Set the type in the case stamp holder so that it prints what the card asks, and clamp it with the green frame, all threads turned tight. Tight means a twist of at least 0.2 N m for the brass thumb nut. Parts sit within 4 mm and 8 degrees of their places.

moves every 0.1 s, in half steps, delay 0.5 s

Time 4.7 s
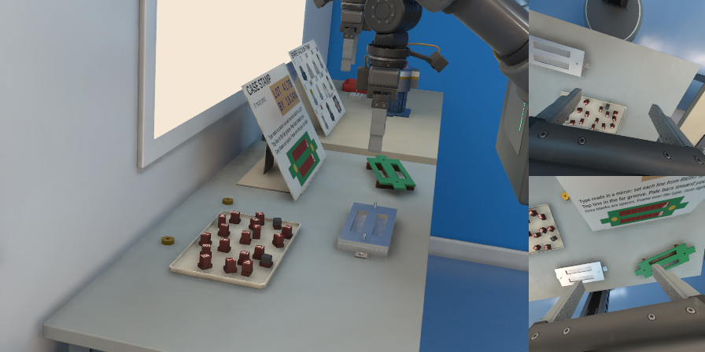C518 R552558648500600500521500598110e609481672 L552571529500600500479500402110e538489470

hold
B500500495
B500500484
B500500468
R502500504 B500500453
R505500506 L503500506 B500500441
B500500434
R504500502 B500500429
B500500430
B500500435
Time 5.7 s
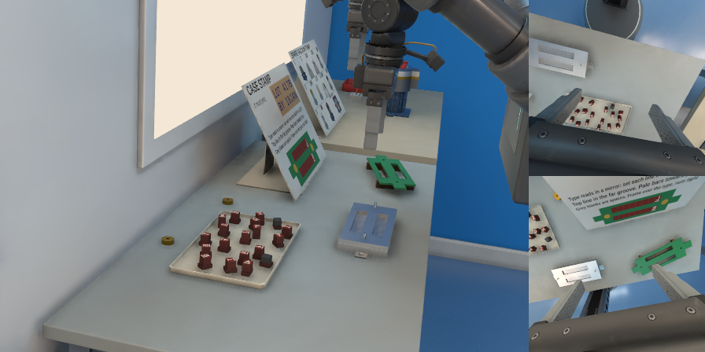C518 R562558655500600500530500596110e621481675 L551571537500600500471500404110e532489480

B500500444
B500500456
B500500470
R496498496 B500500486
R494498497 L498500496
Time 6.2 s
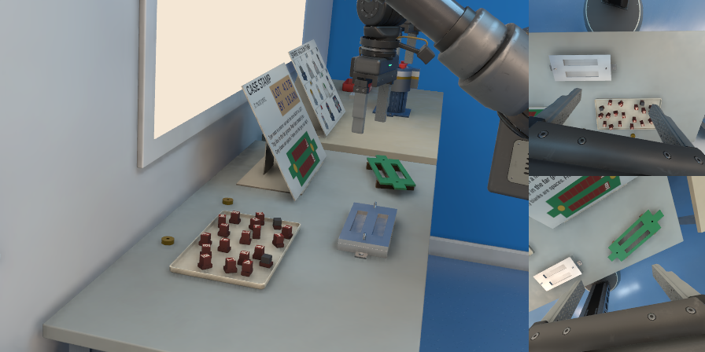C518 R594558674500600500552500585110e656481678 L554571562500600500448500415110e521489511

hold
hold
hold
hold
hold
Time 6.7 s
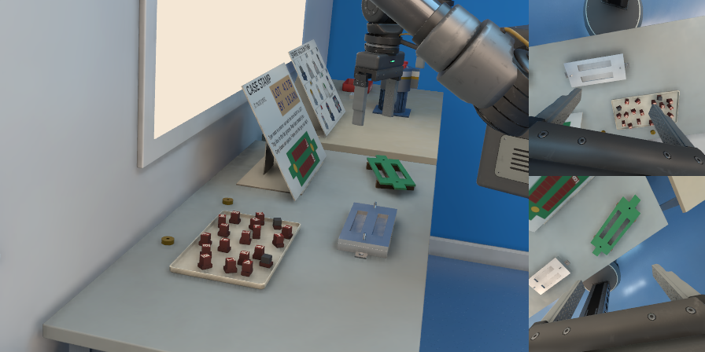C518 R607558678500600500561500580110e669481676 L556571571499600500440500420110e519489523

hold
hold
L483510492500484500460e496498486
L462524486500466500460e491500471
L429544476500438500460e483506452
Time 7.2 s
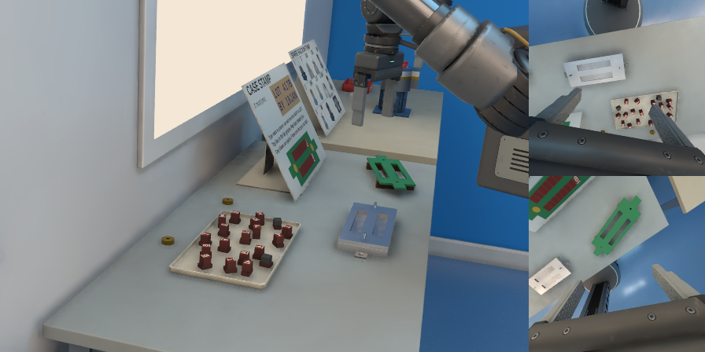C518 R607558678500600500560500580110e669481676 L556571571500600500440500420110e519489523

L404560466500418500460e469526441
L389570460500404500460e459548438
L387574458500402500460e455564440
L387576458500400502471e457570440
L389576460500402502500e466570447
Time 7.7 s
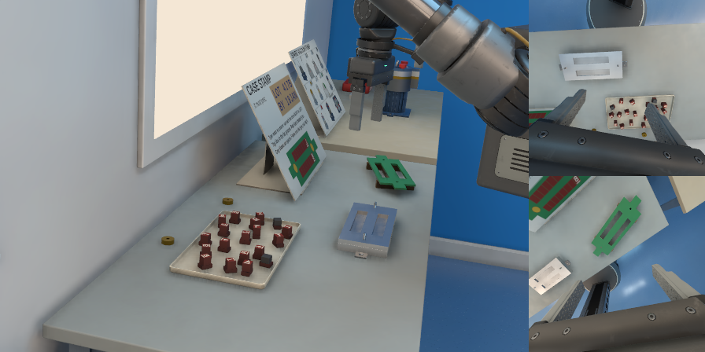C518 R607558678500600500560500580110e669481676 L549576569500600500459500409082e517489518

L389580460500402502500e470570449
L389580460500402500500
L387584460500402500500
L387584460500402502500
L387588460498402502500
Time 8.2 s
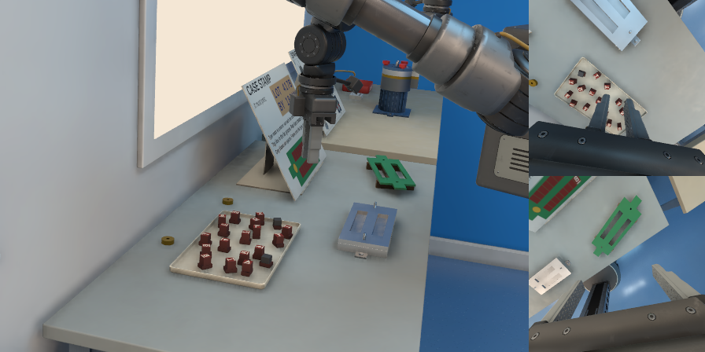C518 R606558678500600500560500580110e669481676 L521594559500600500541500409024e507504503

L393584463500406502500
L414572471500424502500
L442554480500448502500
L469536491500472502500
L490524497
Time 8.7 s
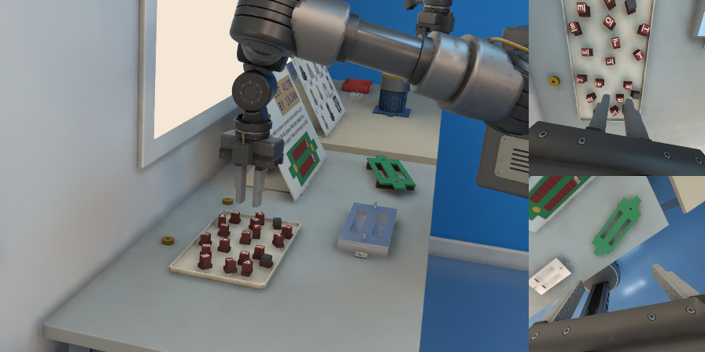C518 R606558678500600500560500580110e669481676 L494615549501600499595499470024e502522494

hold
hold
L500500502
hold
hold
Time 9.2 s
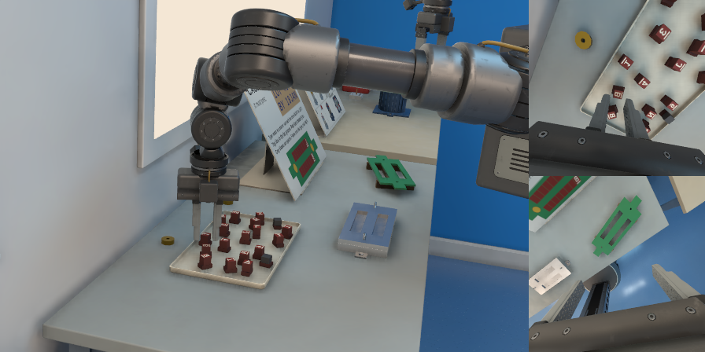C518 R606558678500600500560500580110e669481676 L480628544501600499599499511024e500532493

L502510502
L504522504
L502526502
L500524500
L500516500
L502510500500500500487
hold
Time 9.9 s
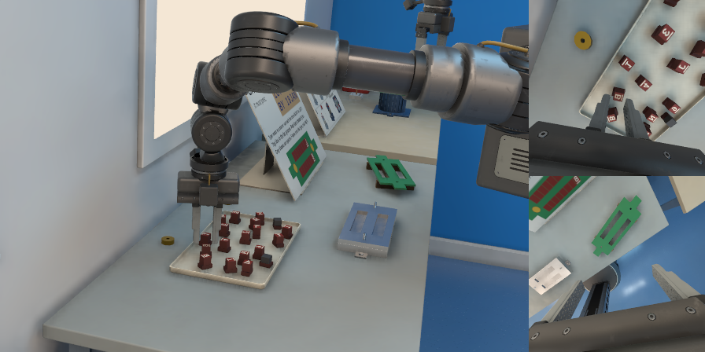C518 R606558678500600500560500580110e669481676 L481630544500600500599500511024e500533494

hold
hold
L500494500
L500472500
L502450504
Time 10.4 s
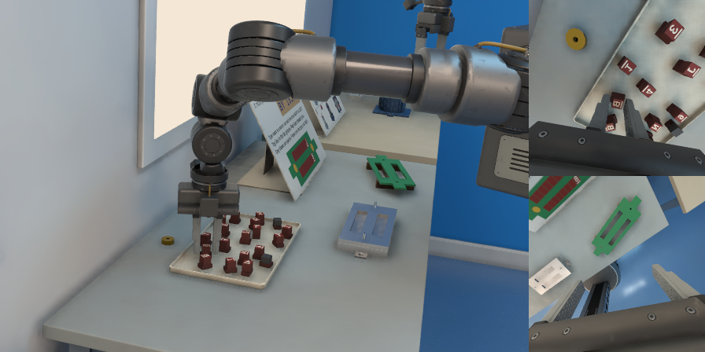C518 R606558678500600500560500580110e669481676 L481634544500600499599500511020e500536495

L522444514500504500500
L547452527500506500500
L586464551500510500500
L616474570500512500500
L636484582500516498500e504486578
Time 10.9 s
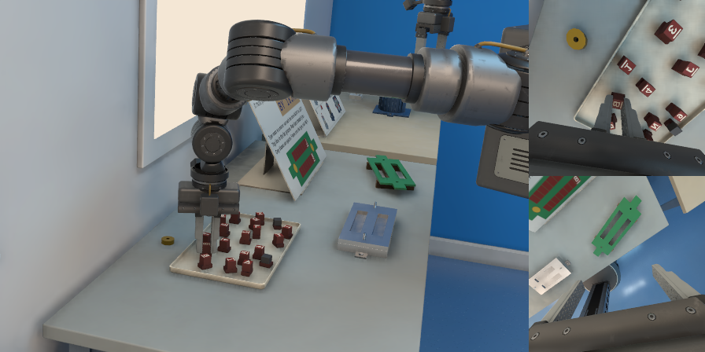C518 R606558678500600500560500580110e669481676 L481631545500600500599500511015e500533494

L638492582500516498500
L638496582500516498500
L638498582500516498500
L636500582500516498500
L637502580500514500500e543496634
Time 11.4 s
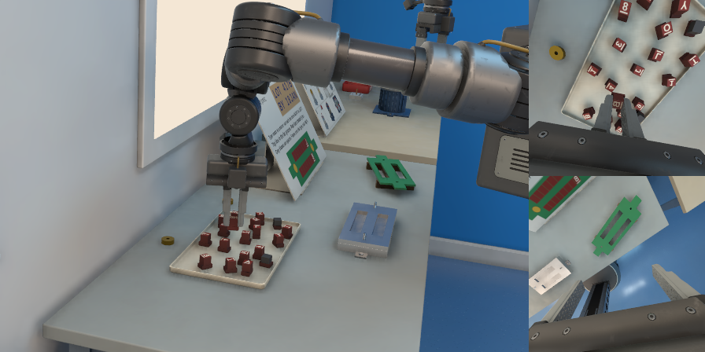C518 R606558678500600500560500580110e669481676 L499621556499600500600501503015e501528502

L640502581500514500500e562482644
L636502582500516500500e573480639
L636506582500516498500e583494632
L631510578502516498500
L605516561502512500500
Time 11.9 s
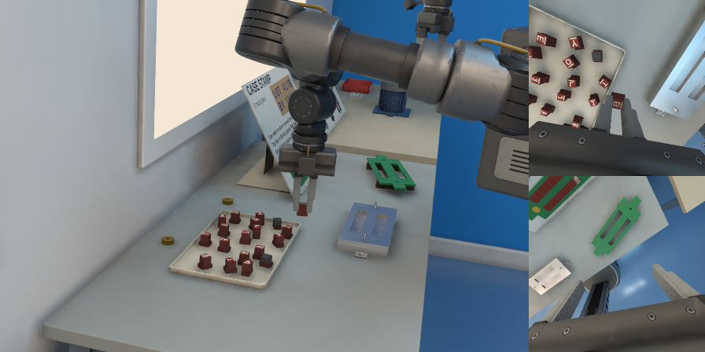C518 R606558678500600500560500580110e669481676 L534621576500600499599500489015e507527532

L571524543502508500500
L537530524
L513530513
L500518504
L498508500500500500500
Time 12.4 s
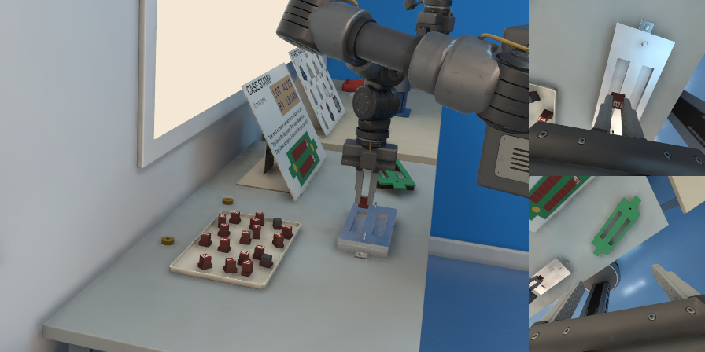C518 R607558678500600500560500580110e669481676 L567622596500600499597500476015e527527563

L498500500
hold
hold
L500500502
L501502506
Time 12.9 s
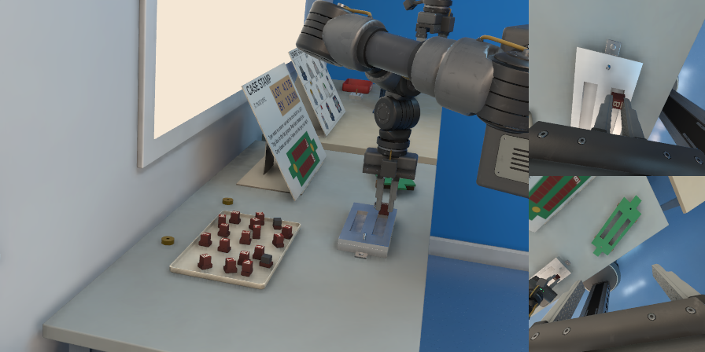C518 R606558678500600500560500580110e669481676 L574628601500600500597500474015e531532568

L501504506
L500508504
L500510502
L500510502
L500500500
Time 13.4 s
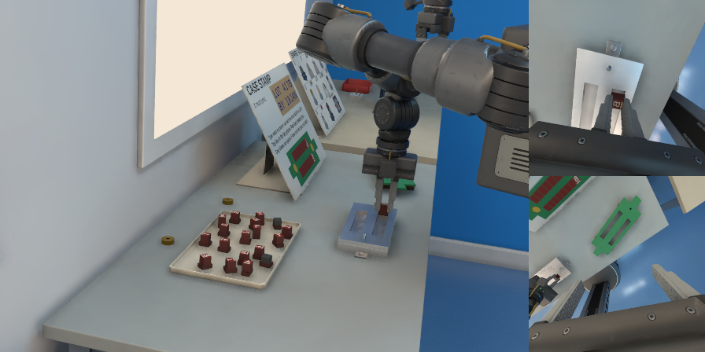C518 R606558678500600500560500580110e669481676 L574628601500600500597500474015e531532569

hold
hold
hold
hold
hold
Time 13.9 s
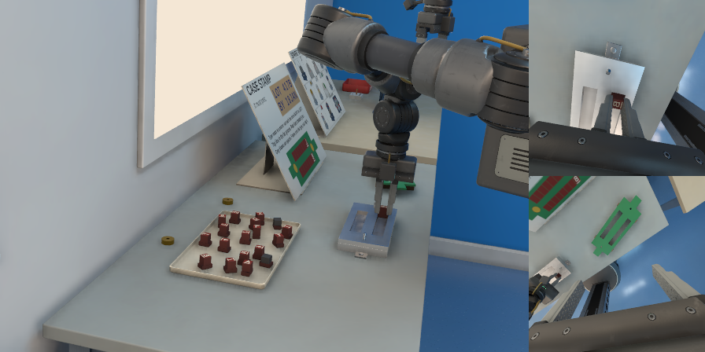C518 R606558678500600500560500580110e669481676 L574630602500600499597500474015e532533569

hold
L500502502
L500508502
L500510502
L500508502
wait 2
L500500500
hold
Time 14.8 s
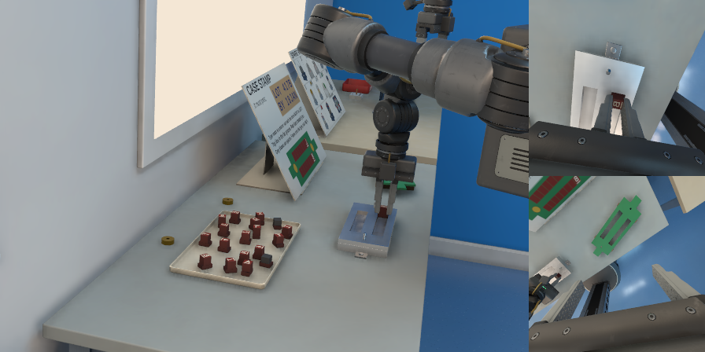C518 R606558678500600500560500580110e669481676 L574630602500600499597500474015e532534569

hold
hold
hold
L500500500500500500510
L500500500500500500508
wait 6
L500490500
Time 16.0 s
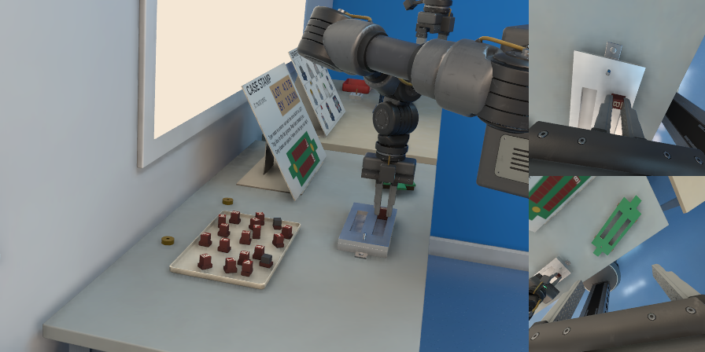C518 R606558678500600500560500580110e669481676 L574631602500600499597500474015e532534569

L500470500
L492462499500492500500
L475470497500478500500
L447484492500454500500
L416490487500424500500
L392492484500402500500
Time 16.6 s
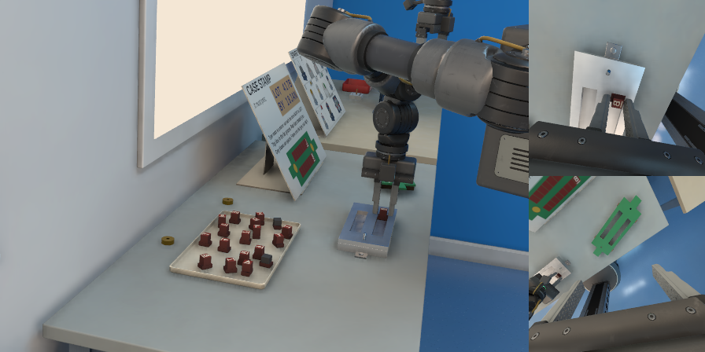C518 R606558678500600500560500580110e669481676 L574629602500600499597500474023e532532569

L383494481500394500500e442494428
L383496481500394500500e455480435
L385496482500394500500
L383498483500394500500
L383504483500394500500
